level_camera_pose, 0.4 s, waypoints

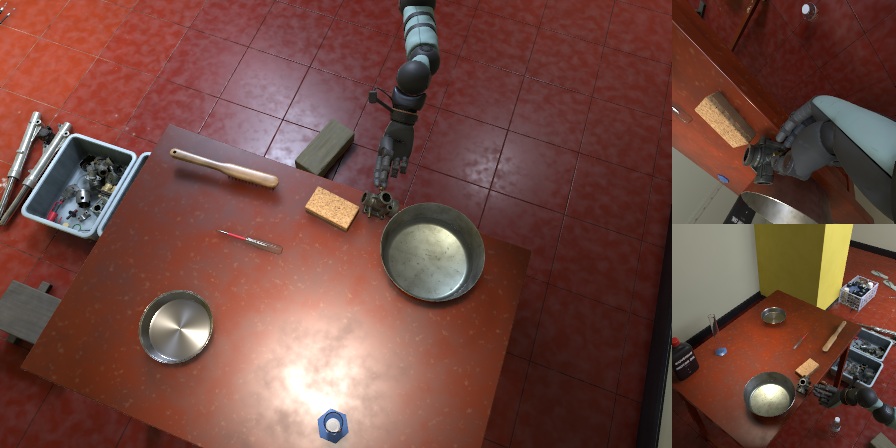R 114 1046 549, -20 3 -98, -9 99 5, 21, tips 15 29 125, 22 65 125, 5 65 125, -11 40 66, -27 38 59. Base. Camera 1087, 1 92 39, 100 -1 0
R528762387480503402491599505021t500500500i500500500m500500500r500500500l500500500 B500500500

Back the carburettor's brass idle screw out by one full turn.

R527761383480503402494600505021
